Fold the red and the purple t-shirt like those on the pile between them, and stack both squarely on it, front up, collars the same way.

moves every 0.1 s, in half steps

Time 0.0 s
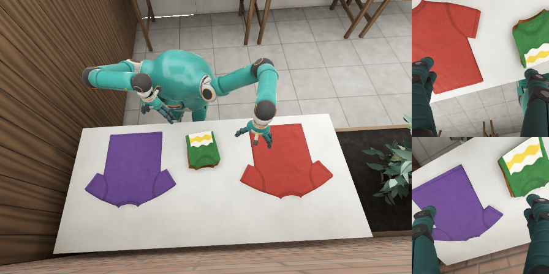C564 R435707375500600501595500468126t500425646i512574647m488574647e371671404 L545709341499600499405499532126t500575645i512426647m488426647e557674412

hold
B500500505
B500500518
B500500534
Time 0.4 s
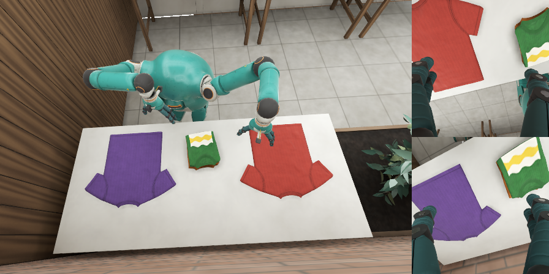C564 R436707374500600501595500470126t500425646i512574647m488574647e372671402 L548709343499600500405500530126t500575645i512426647m488426647e559674414

B500500549
B500500560
B500500566
B500500566
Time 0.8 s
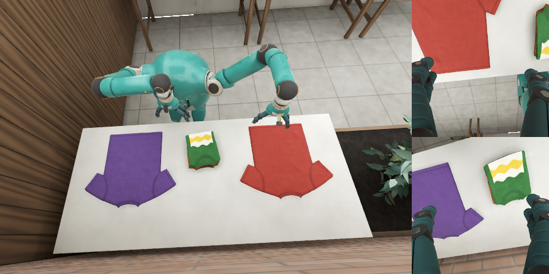C564 R455707373500600501599500489126t500425646i512574647m488574647e384671389 L570709365499600499401499511126t500575645i512426647m488426647e566674433

B500500562
B500500553
B500500540
B500500523
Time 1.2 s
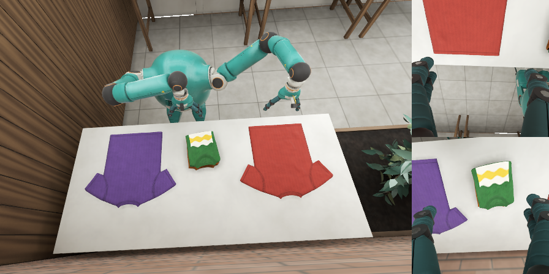C564 R469707375500600501600500504126t500425646i512574647m488574647e398671380 L584709383499600499400499496126t500575645i512426647m488426647e570674452

hold
B500502500
B500504499
B500507499
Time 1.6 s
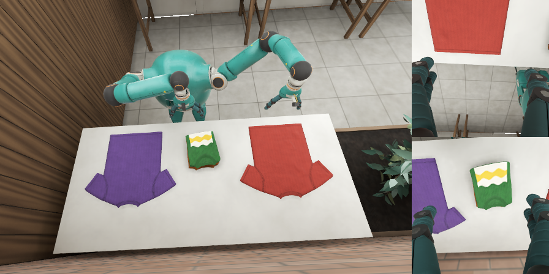C564 R470707375500600501600500504126t500425646i512574647m488574647e400671379 L585709384500600499400500496126t500575645i512426647m488426647e571674454

B500509500
B500511500
B500513500
B500516500
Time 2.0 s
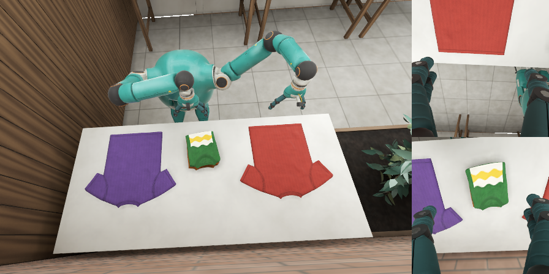C564 R475707375500600501600500504126t500425646i512574647m488574647e404671379 L590709384500600499400500496126t500575645i512426647m488426647e575674454

B500518501
B500520501
B500522500
B500524500
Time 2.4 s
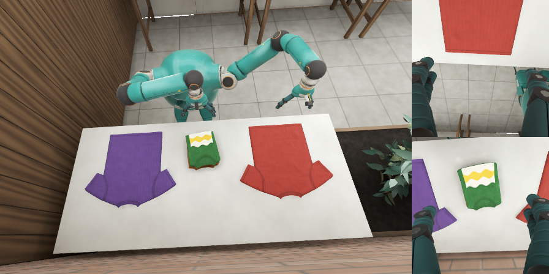C564 R484707376500600501600500504126t500425646i512574647m488574647e413671380 L599709385500600499400500496126t500575645i512426647m488426647e584674455

B500526500
B500528500
B500530500
B500531501
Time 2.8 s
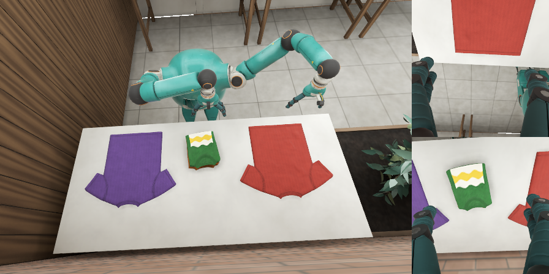C564 R497707376500600501600500504126t500425646i512574647m488574647e425671380 L612709385500600499400500496126t500575645i512426647m488426647e596674455

B500532501
B500534500
B500535500
B500536500
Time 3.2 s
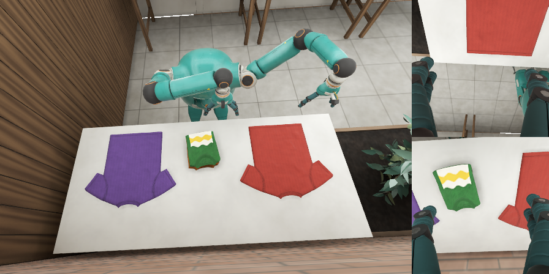C564 R510707377500600501600500504126t500425646i512574647m488574647e440671381 L625709386500600499400500495126t500575645i512426647m488426647e611674456

B500537501
B500538501
B500539500
B501539500
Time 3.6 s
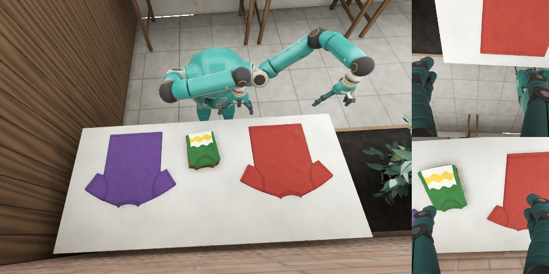C564 R527707378500600501600500504126t500425646i512574647m488574647e457671381 L642709387500600499400500495126t500575645i512426647m488426647e628674457

B501539500
B500540501
B500540501
B500540500
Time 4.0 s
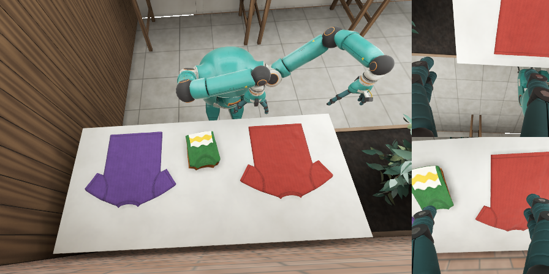C564 R547707378500600501600500505126t500425646i512574647m488574647e474671382 L662709388500600499400499495126t500575645i512426647m488426647e645674458

B500540500
B500540500
B500539501
B500538501
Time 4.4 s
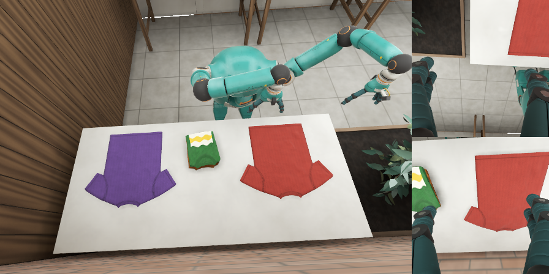C564 R564707379500600501600500505126t500425646i512574647m488574647e492671383 L679709389499600499400499495126t500575645i512426647m488426647e663674458

B500537500
B500537500
B500536500
B500535500
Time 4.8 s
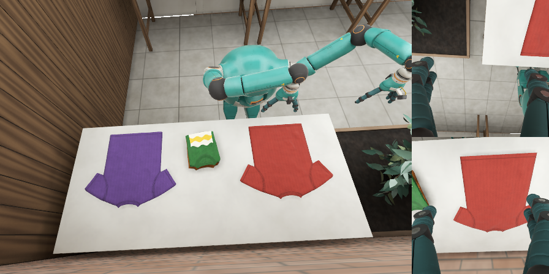C564 R580707380500600501600500505126t500425646i512574647m488574647e508671383 L695709390499600499400499495126t500575645i512426647m488426647e679674459

B500533500
B500532501
B500530501
B500529500
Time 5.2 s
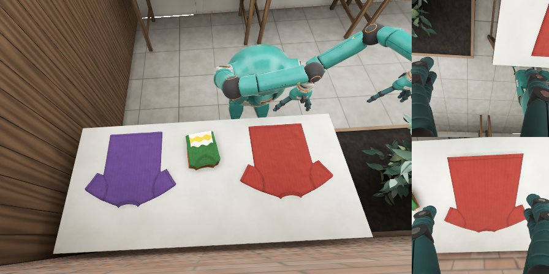C564 R594707381500600501600500505126t500425646i512574647m488574647e522671384 L709709390499600499400499495126t500575645i512426647m488426647e693674460

B500527500
B500525500
B500523500
B500522500
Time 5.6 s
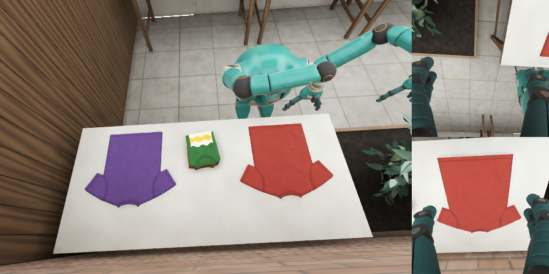C564 R605707381500600501600500505126t500425646i512574647m488574647e534671385 L720709391499600499400499495126t500575645i512426647m488426647e704674461

B500520501
B500517501
B500515500
B500513500
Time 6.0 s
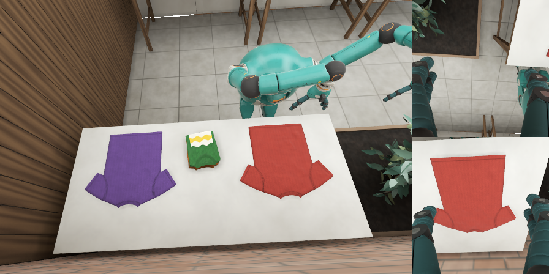C564 R612707382500600501600500505126t500425646i512574647m488574647e542671385 L727709392499600499400499495126t500575645i512426647m488426647e712674461

B500510500
B500508500
B500506500
hold
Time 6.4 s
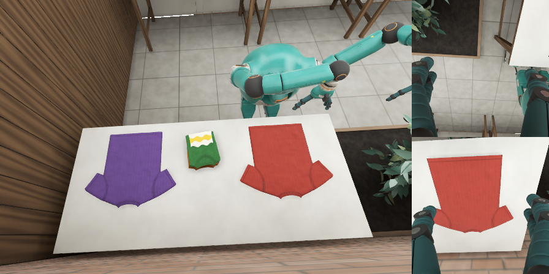C564 R616707382500600501600500505126t500425646i512574647m488574647e545671385 L731709392499600499400499495126t500575645i512426647m488426647e716674462

hold
hold
hold
L499502498499500503500
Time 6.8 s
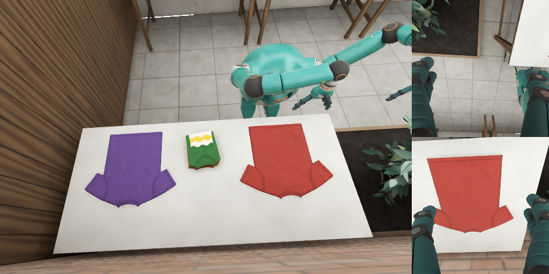C564 R615707382500600501600500505126t500425646i512574647m488574647e545671385 L730709392499600499400499495126t500575645i512426647m488426647e716674462

L495506493498502505500
L488512487495506509500e504504498
L482516482492508512500e504506500
L473518476489510515500e508508499
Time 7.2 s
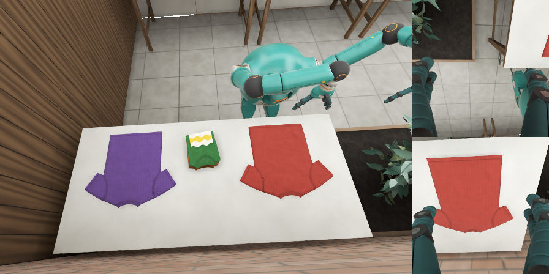C564 R615707382500600501600500505126t500425646i512574647m488574647e545671385 L727712388492600495400492499126t500575645i512426647m488426647e717675461

L466522470487512520500e512512497
L460524466486514525500e514516497
L452524461483514528500e517518495
L443520456479514534500e517520495
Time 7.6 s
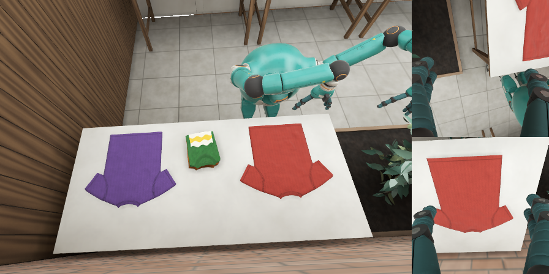C564 R616707382500600501600500505126t500425646i512574647m488574647e545671385 L717716380472595485404473511126t500575645i512426647m488426647e720679461

L438516454476512538500e517522495
L433514452475510540500e519526492
L427506448475510545500e520528492
L423498447475508549500e521528487
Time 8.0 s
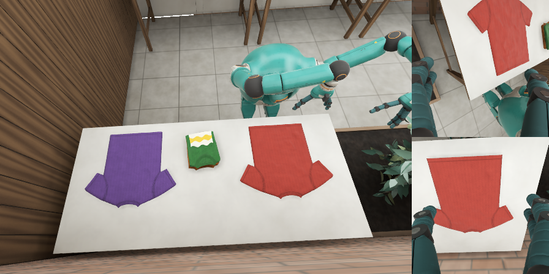C564 R615707382500600501600500505126t500425646i512574647m488574647e545671385 L701718369442577472418448526126t500575645i512426647m488426647e724684459

L422488445473502552500e521530487
L425482442474498554500e520532485
L431476442477494555500
L437472439480488558500
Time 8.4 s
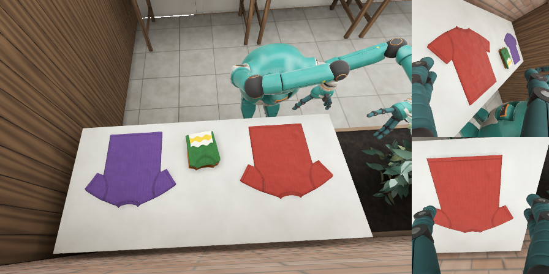C564 R615707382500600501600500505126t500425646i512574647m488574647e545671385 L685713356419542459443426535126t500575645i512426647m488426647e728691455

L445470438485484558500
L455474436491478558500
L464484433499474556500
L473496429509472555500
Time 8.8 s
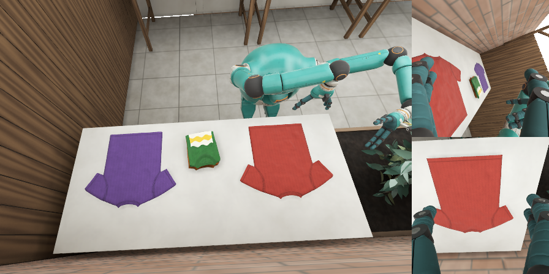C564 R615707382500600501600500505126t500425646i512574647m488574647e545671385 L675708341418505444473409531126t500575645i512426647m488426647e732699449

L479512427518470551500
L484530429530468548500
L487544432540468546500
L490556433551470546500e500528457
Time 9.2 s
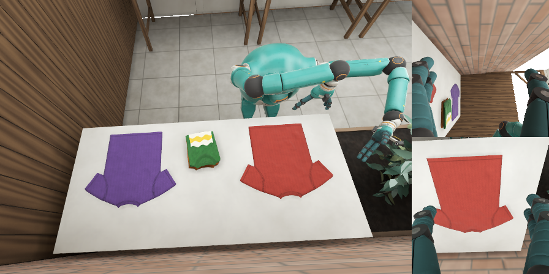C564 R615707382500600501600500505126t500425646i512574647m488574647e545671385 L673716325434495425504400504126t500575645i512426647m488426647e734707440

L491566435559474550500e496522454
L485572441564478552500e492518449
L480584450570480549500
L470588463574484545500
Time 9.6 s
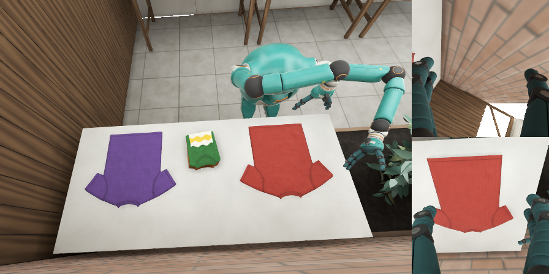C564 R615707382500600501600500505126t500425646i512574647m488574647e545671385 L668733313445512417542418460126t500575645i512426647m488426647e732712430

L459592478576486543500e483510448
L447592491579488541500
L439588503582490538500e476500445
L438578508587488540500e473498444
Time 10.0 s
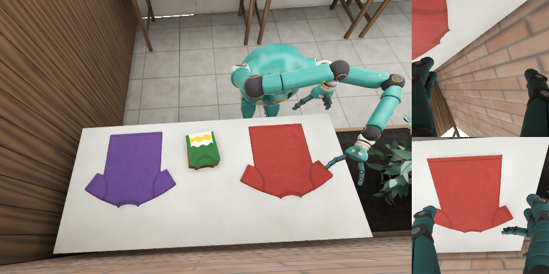C564 R616707382500600501600500505126t500425646i512574647m488574647e546671385 L656754313444543429565470430126t500575645i512426647m488426647e728713418

L447558502592478540500e464488439
L462536496592468534500e462482442
L478512494581466523500e459476447
L490500497568470509500
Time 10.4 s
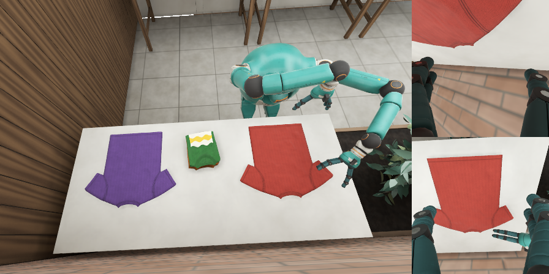C564 R615707382500600501600500505126t500425646i512574647m488574647e545671385 L649761313444566450579524444126t500575645i512426647m488426647e720710406

L500496504555476497500
L509496511544480486500
L517496515537484481500
L520492518532486478500e474484478
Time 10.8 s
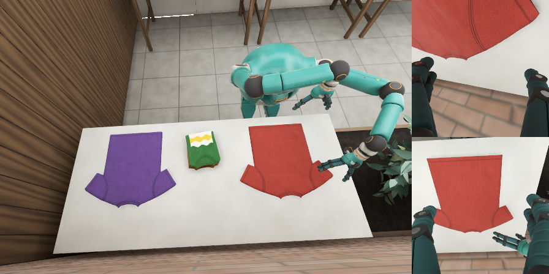C564 R615707382500600501600500505126t500425646i512574647m488574647e545671385 L651760316459586471590533471126t500575645i512426647m488426647e713705399

L523490519528488478500e477488481
L525486518525486477500e475484482
L525482518523486478500e476482484
L522482517521486478500e477484486
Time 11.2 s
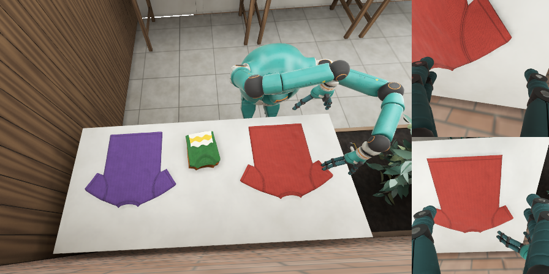C564 R615707382500600501600500505126t500425646i512574647m488574647e545671385 L657757321477596485597521485126t500575645i512426647m488426647e708701395

L521480515518486480500e478482487
L521482515516486481500e481486490
L519480516512488482500e485492491
L517482515511490485500e486490493
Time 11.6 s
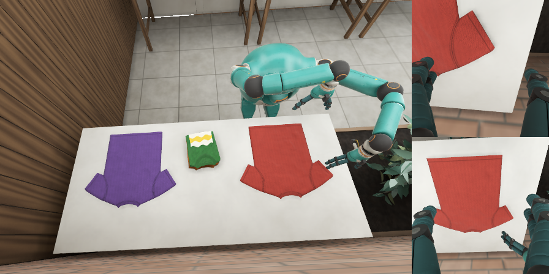C564 R615707382500600501600500505126t500425646i512574647m488574647e545671385 L662752325491599494600508497126t500575645i512426647m488426647e705699393

L515482511510490487500e486490493
L510484509509492490500
L507488508505494491500
L507492506504494494500
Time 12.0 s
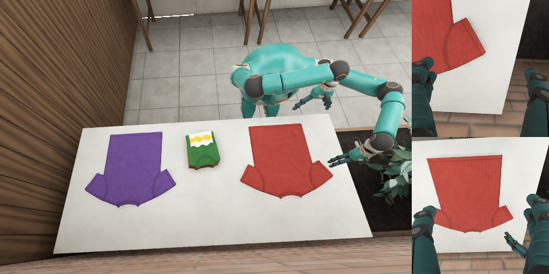C564 R615707382500600501600500505126t500425646i512574647m488574647e545671385 L664749327499600499600501503126t500575645i512426647m488426647e702697392

L504496505
hold
hold
R503508501t500501500i500499500m500499500 L499502498t500498500i500502500m500502500
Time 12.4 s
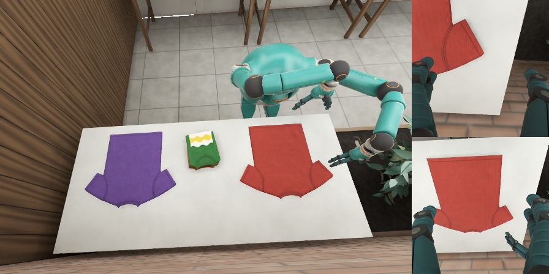C564 R616707382500600501600500505126t500425646i512574647m488574647e545671385 L665749327499600500600501504126t500575645i512426647m488426647e702696392

R506518504t500504501i500497501m500497501 L499506498t500495502i500504502m500504502
R507524506t500517505i500487504m500487504 L497510499t500483505i500513504m500513504
R507526506t500504500i500496500m500496500 L497512499t500496500i500504500m500504500
R509530507t500500498 L497512499
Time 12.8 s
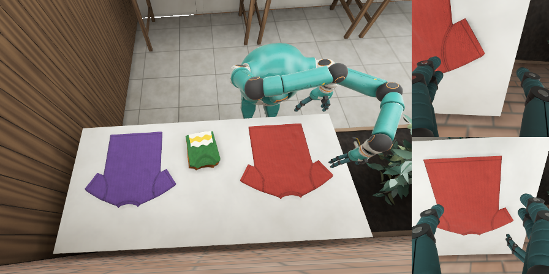C564 R617712383500600501600500505114t500434648i512566649m488566649e546673384 L664751327499600500600501504114t500565648i512435649m488435649e702697392

R509532507t500497497i500502498m500502498 L497512499t500504497i500498498m500498498
R509534507t500501499i500499499m500499499 L497512497t500500498i500501498m500501498
R510534509t500503499i500497499m500497499 L497514497t500497499i500503499m500503499
R510536509t500504499i500497499m500497499 L497514497t500495499i500503499m500503499
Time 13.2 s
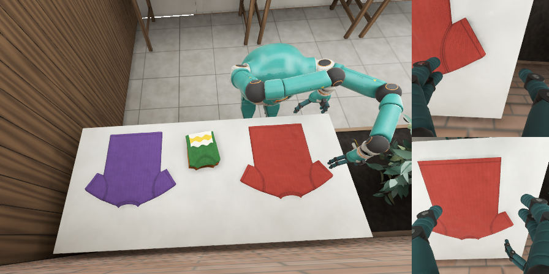C564 R619720385500600501600500505113t500435646i512565647m488565647e547675382 L664754326499600500600501504113t500566646i512436647m488436647e702698391

R510538509t500504500i500496500m500496500e505508496 L495514498t500496500i500505500m500505500
R512540508t500503500i500495500m500495500e505508496 L495516498t500497500i500505500m500505500
R513542510t500506500i500495500m500495500 L496518500t500498500i500505500m500505500
R513542510t500502500i500496500m500496500 L497516497t500498500i500505500m500505500
